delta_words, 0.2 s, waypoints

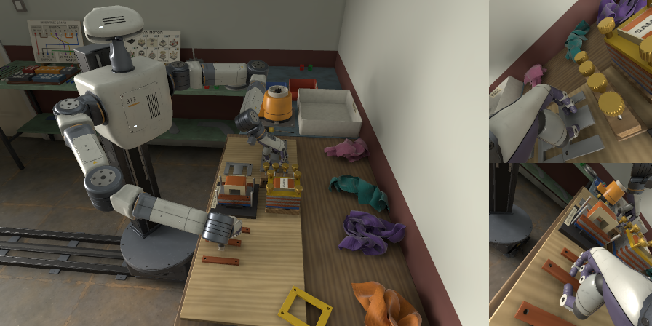R -75 785 606, 0 100 0, 14 0 99, 6, tips 19 31 107, 19 61 108, 7 45 63, -10 42 56, -22 41 51. L 111 748 970, 3 100 0, -100 3 4, 22, tips 14 -30 123, 24 -65 124, 7 -69 125, -10 -42 56, -22 -42 51. Base. Camera 807, -1 61 79, 100 2 0

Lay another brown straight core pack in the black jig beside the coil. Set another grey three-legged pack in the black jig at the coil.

R up 15 close 6t501518489i504482488m500500500r500500500l501500500 L up 1 tipaway 0 close 15t505471488i498512496m499515494r499501501l501500501 B500500500
